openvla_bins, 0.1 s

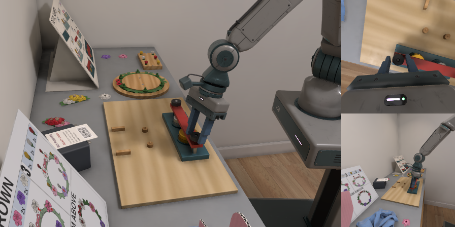R 69 57 908, -27 89 36, -56 -45 69, 42. Camera 586, 7 -86 -50

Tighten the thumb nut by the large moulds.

128 128 128 135 133 120 97
